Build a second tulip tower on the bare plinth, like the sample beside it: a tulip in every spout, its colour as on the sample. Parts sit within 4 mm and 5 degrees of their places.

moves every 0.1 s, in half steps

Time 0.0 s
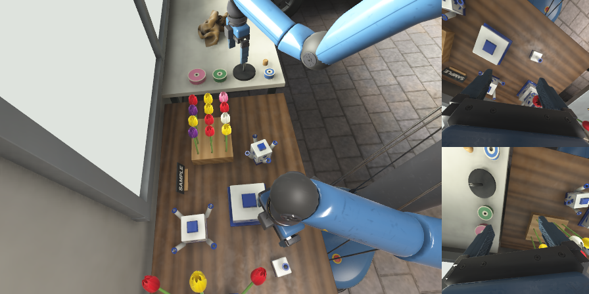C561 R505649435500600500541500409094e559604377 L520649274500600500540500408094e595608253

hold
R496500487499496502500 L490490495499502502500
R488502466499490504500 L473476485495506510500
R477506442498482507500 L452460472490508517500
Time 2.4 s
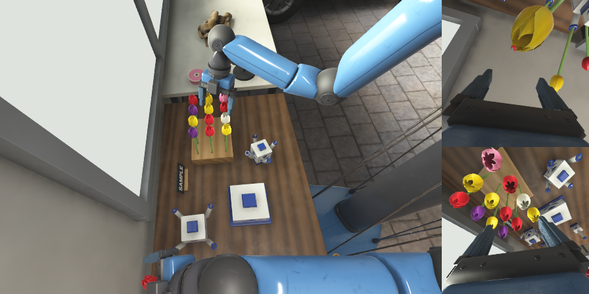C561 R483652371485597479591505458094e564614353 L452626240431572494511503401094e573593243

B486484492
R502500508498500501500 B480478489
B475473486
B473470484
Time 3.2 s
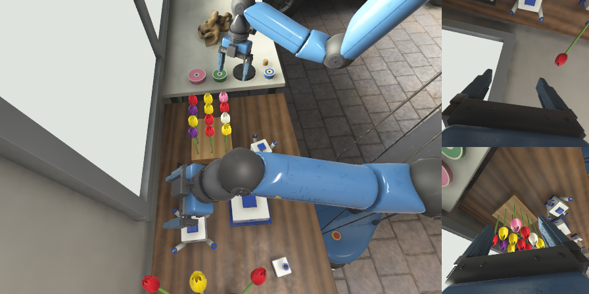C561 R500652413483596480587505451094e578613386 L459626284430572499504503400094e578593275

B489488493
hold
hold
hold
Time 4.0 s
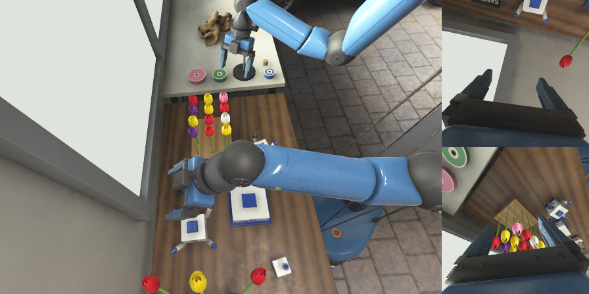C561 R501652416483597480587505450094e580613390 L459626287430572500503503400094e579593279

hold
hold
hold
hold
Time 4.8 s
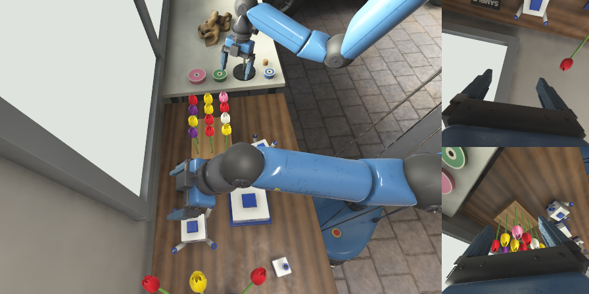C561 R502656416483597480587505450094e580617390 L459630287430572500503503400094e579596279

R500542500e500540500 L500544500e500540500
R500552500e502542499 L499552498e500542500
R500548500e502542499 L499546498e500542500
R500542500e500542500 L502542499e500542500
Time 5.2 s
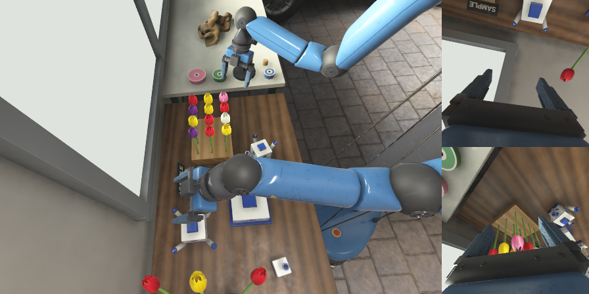C561 R502667416483597480587505450094e580626390 L459641287430572500503503400094e579605279

R500540500e500540500 L501540502e500542500
R500538500e500540500 L501538502e500540500
R500538500e500540500 L500538500e500540500
R500540500e500540500 L500540500e500540500
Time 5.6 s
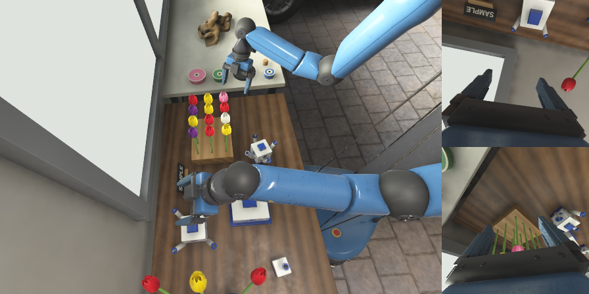C561 R501676416483597480587505450094e580635390 L459650287430572500503503400094e579614279

R500538500e500540500 L502538499e500540500
R500538500e500540500 L502538499e500540500
R500536500e500540500 L500536500e500540500
R502538499e500542500 L500538500e500540500
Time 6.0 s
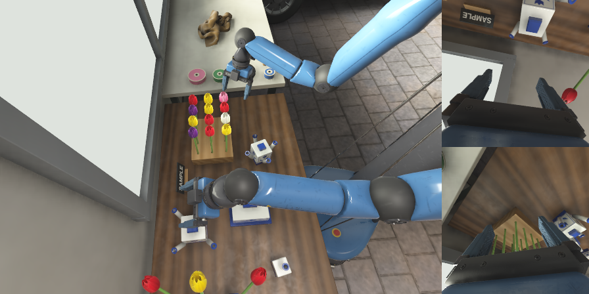C561 R501685416483597480587505450094e580643390 L459659287430572500503503400094e580623279

R500542500e500542500 L500540500e500542500
R500540500e500542500 L500542500e500542500
R500540500e500542500 L500542500e500542500
R500542500e500542500 L500540500e500542500
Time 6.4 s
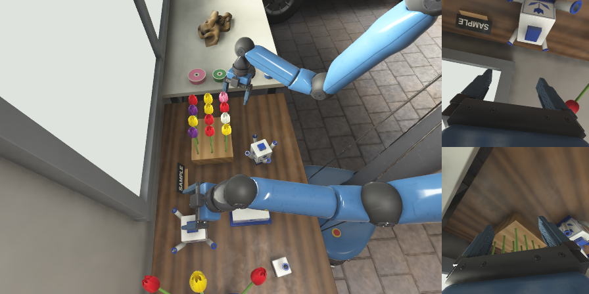C561 R501694416483597480587505450094e580653390 L459668287430572500503503400094e579632279

R502542499e500542500 L502540499e500542500
R502536499e500540500 L502536499e500540500
R500530500e498538501 L500530500e500538500
R500520500e498532501 L500520500e498532501
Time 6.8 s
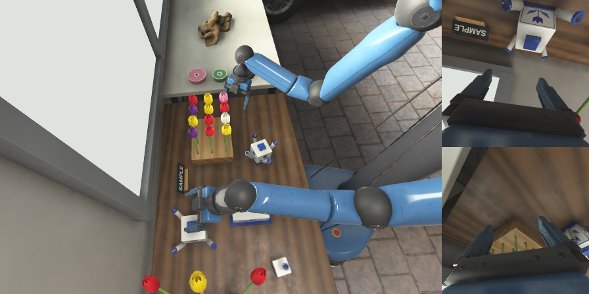C561 R501702416483597480587505450094e580662390 L459676287430572500503503400094e579641279

R500508500 L500510500
hold
hold
hold
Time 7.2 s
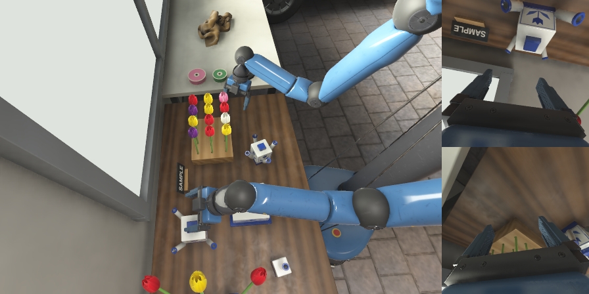C561 R501702416483597480587505450094e580664390 L459676287430572500503503400094e579643279

hold
L506512483499496503500
L509524467498492505500
L501536465498490505500
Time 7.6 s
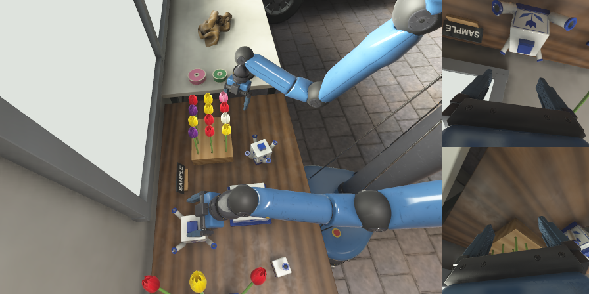C561 R501702416483597480587505450094e580664390 L460680283429570497506502400094e581645278

L490540474497492503500
L482546486496496501500
L477544496
L487526499
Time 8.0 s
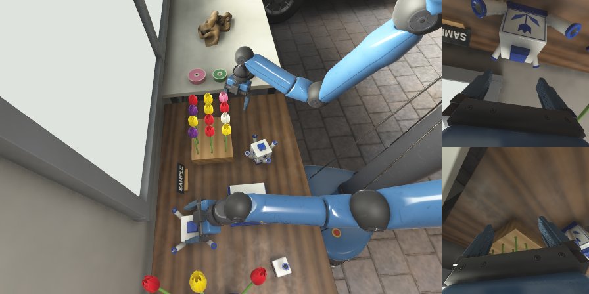C561 R501702416483597480587505450094e580664390 L456689280428569494509500400094e578642278

L497508499
hold
hold
L501498502
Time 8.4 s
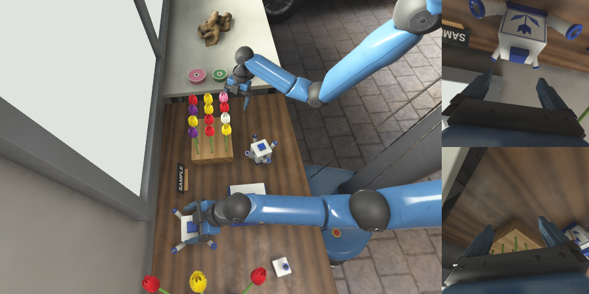C561 R502702416483597480587505450094e580664390 L456689280428569494509500400094e578642278

hold
L499498503
hold
L501500502
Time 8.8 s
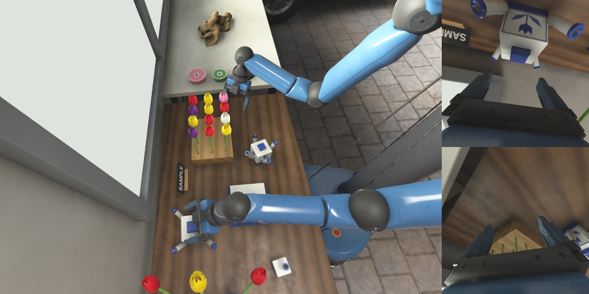C561 R501702416483597480587505450094e580664390 L456689280428569494509500400094e578642278

L501500502
hold
hold
L501522497
L501544497
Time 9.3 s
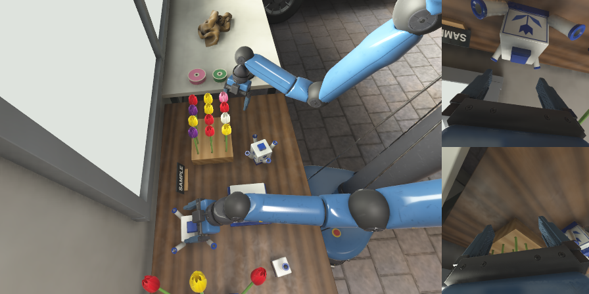C561 R501702416483597480587505450094e580664390 L456691280428569494509500400094e578641278

L501550497
L499546498
L500544500
L500538500
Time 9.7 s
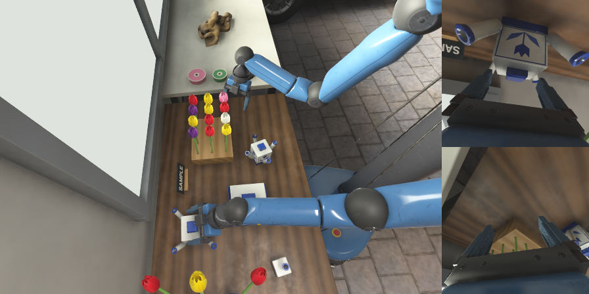C561 R501702416483597480587505450094e580664390 L456702280428569494509500400094e575639278

L503522501
hold
hold
L500498500499500498460
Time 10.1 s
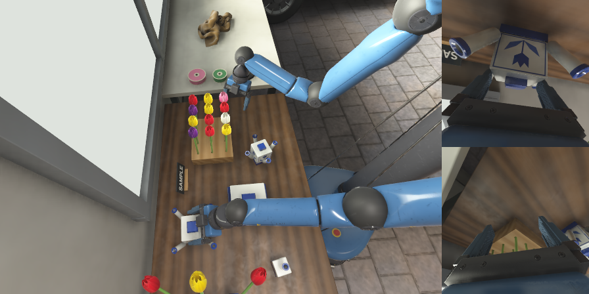C561 R501702416483597480587505450094e580664390 L456705280428569494509500400094e574637278

L500500500499500498460
L500498500500500500460
hold
L499498498500500500460
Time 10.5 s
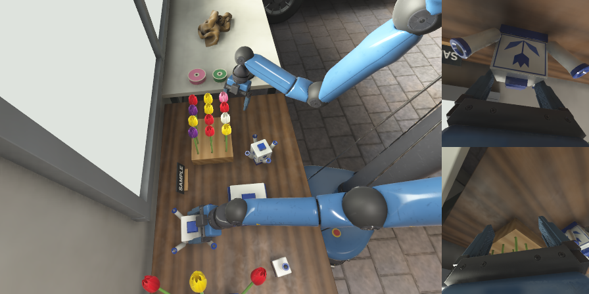C561 R501702416483597480587505450094e580664390 L456705280429570493509500400086e574637278

L499498498500500500490
L500498500500500500490
L500498500500500500490
hold
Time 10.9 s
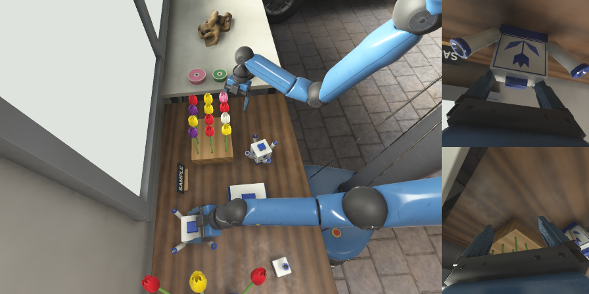C561 R501702416483597480587505450094e580664390 L456705280429570494509500400086e573637278

hold
hold
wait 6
L499498498
hold
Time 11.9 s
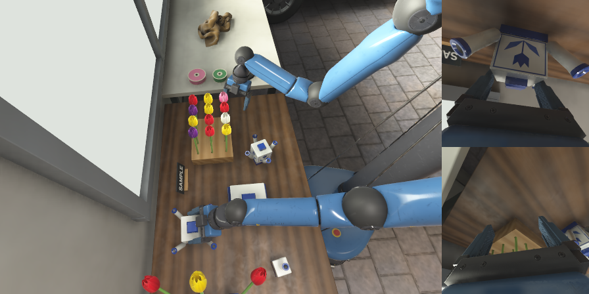C561 R501702416483597480587505450094e580664390 L456705280429570494509500400086e573637278

L499498498
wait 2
L500480500
L503462501
L510450509
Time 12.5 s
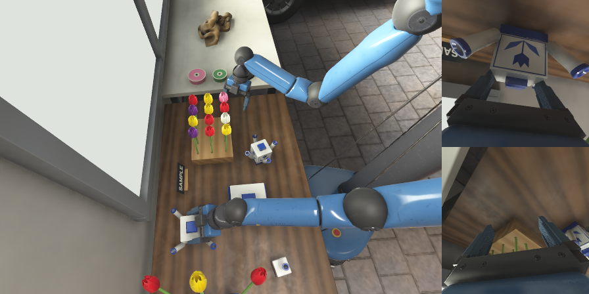C561 R501702416483597480587505450094e580664390 L456701280429570494509500400086e575639278

L524448518
L543444533500500500500
L558442544499500498500
L569442546
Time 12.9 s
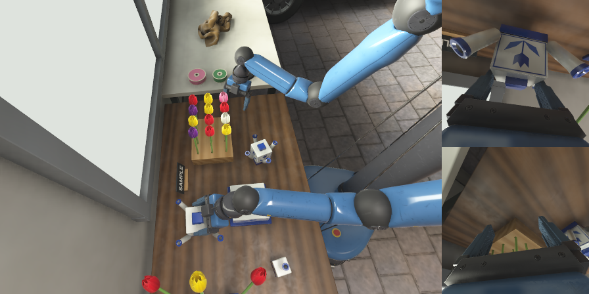C561 R501702416483597480587505450094e580664390 L465690286430571493509500400086e585648280

L577444543502502499500
L584454538
L590468534501502502500
L596482531500502504500
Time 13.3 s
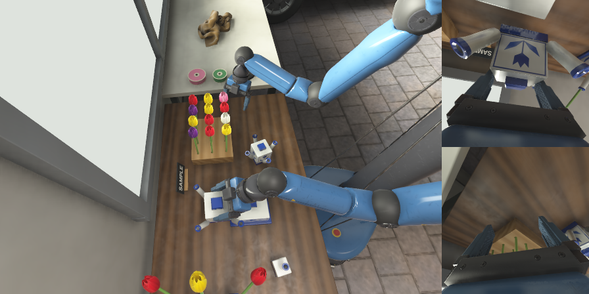C561 R501702416483597480587505450094e580664390 L483681295431572495508501400086e600658282

L596490531500502504500
L593498530499502503500
L586506527499502503500
L564512520499502503500
